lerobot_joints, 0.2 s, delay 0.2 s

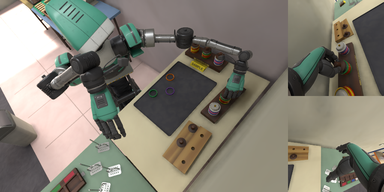R joints 133 6 -76 52 -106 102 -128, 585 -18 471, 0 0 -100, 99 -17 0, 96, tips 15 -12 123, 21 106 124, 4 106 125, -13 107 122, -28 104 102. L joints 89 64 -69 41 116 -83 -76, 554 539 116, 1 -2 -100, -64 77 -2, 13, tips 16 -32 124, 22 -61 125, 4 -59 125, -12 -55 121, -28 -57 109. Torso joints 203. Base. Camera 865 65 985, -53 5 -85, 40 89 -20
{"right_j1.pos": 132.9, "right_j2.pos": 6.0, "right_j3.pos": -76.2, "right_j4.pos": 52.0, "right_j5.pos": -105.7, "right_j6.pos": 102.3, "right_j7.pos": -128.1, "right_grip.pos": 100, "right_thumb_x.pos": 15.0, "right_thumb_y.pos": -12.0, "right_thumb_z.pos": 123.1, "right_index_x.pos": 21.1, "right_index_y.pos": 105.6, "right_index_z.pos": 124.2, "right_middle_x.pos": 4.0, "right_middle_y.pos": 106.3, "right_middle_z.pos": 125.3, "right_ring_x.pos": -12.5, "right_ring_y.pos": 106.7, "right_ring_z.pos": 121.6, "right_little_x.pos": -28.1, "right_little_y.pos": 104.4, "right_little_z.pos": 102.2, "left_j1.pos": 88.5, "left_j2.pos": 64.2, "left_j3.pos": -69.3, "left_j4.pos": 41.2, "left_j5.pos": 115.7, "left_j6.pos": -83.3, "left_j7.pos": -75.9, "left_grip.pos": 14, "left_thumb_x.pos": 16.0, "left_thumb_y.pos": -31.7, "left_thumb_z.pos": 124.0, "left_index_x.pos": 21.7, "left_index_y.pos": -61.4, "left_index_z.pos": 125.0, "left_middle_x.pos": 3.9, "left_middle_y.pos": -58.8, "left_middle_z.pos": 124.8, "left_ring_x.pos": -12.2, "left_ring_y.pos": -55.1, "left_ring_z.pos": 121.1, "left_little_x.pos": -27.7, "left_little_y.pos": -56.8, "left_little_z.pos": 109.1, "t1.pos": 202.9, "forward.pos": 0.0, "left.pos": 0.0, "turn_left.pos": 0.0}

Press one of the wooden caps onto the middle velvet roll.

{"right_j1.pos": 132.9, "right_j2.pos": 5.1, "right_j3.pos": -76.4, "right_j4.pos": 50.6, "right_j5.pos": -105.9, "right_j6.pos": 102.0, "right_j7.pos": -128.7, "right_grip.pos": 100, "right_thumb_x.pos": 14.9, "right_thumb_y.pos": -12.0, "right_thumb_z.pos": 123.1, "right_index_x.pos": 21.1, "right_index_y.pos": 105.6, "right_index_z.pos": 124.3, "right_middle_x.pos": 3.9, "right_middle_y.pos": 106.3, "right_middle_z.pos": 125.3, "right_ring_x.pos": -12.6, "right_ring_y.pos": 106.7, "right_ring_z.pos": 121.6, "right_little_x.pos": -28.2, "right_little_y.pos": 104.3, "right_little_z.pos": 102.2, "left_j1.pos": 87.1, "left_j2.pos": 62.2, "left_j3.pos": -69.3, "left_j4.pos": 37.9, "left_j5.pos": 115.4, "left_j6.pos": -83.0, "left_j7.pos": -77.8, "left_grip.pos": 0, "left_thumb_x.pos": 16.2, "left_thumb_y.pos": -45.0, "left_thumb_z.pos": 120.1, "left_index_x.pos": 21.0, "left_index_y.pos": -54.3, "left_index_z.pos": 122.7, "left_middle_x.pos": 4.7, "left_middle_y.pos": -54.6, "left_middle_z.pos": 123.7, "left_ring_x.pos": -12.2, "left_ring_y.pos": -55.5, "left_ring_z.pos": 121.1, "left_little_x.pos": -27.6, "left_little_y.pos": -57.6, "left_little_z.pos": 109.1, "t1.pos": 202.7, "forward.pos": 0.0, "left.pos": 0.0, "turn_left.pos": 0.0}
